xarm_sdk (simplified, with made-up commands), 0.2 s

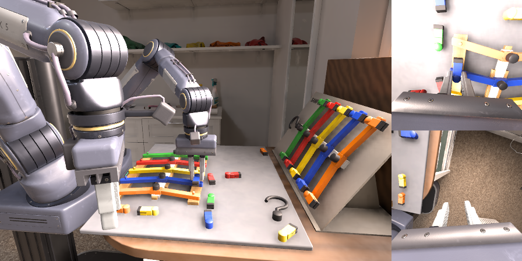R 381 -429 984, 0 0 -100, 34 -94 0, 34. L 469 -94 876, 0 1 -100, -100 0 0, 17. Base. Camera 544 -708 1190, -12 95 -27, 99 12 -2
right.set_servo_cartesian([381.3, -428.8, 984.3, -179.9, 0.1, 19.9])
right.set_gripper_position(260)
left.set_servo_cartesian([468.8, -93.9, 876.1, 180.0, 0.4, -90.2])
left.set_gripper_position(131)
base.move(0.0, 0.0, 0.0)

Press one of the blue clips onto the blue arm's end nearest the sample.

right.set_servo_cartesian([381.3, -429.0, 984.2, -179.9, 0.1, 19.9])
left.set_servo_cartesian([467.7, -95.8, 875.3, 180.0, 0.4, -90.2])
left.set_gripper_position(0)
base.move(0.1, 0.0, 0.0)
